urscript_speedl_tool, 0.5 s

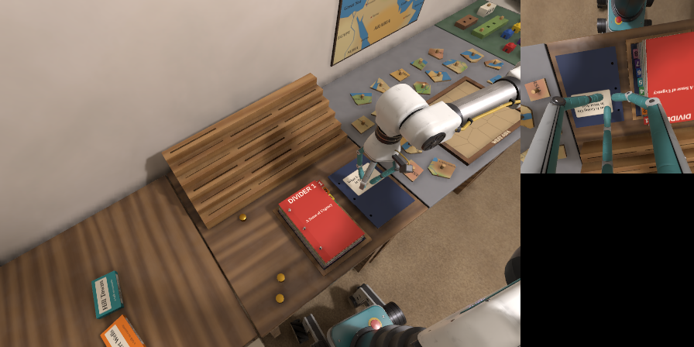R 247 745 436, -2 100 -1, -100 -2 9, 20, tips 0 -16 199, 14 8 199, -14 9 199. Base. Camera 1607, -7 84 54, 100 9 0

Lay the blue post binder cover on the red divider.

speedl(in_tool([-0.008, -0.015, 0.017, 0.00, 0.01, -0.96]), a=5)
rq_move(226)
set_thumb([0.000, 0.000, 0.000])
set_index([0.000, 0.000, 0.000])
set_middle([0.000, 0.000, 0.000])
set_base([0.000, 0.000, 0.000])
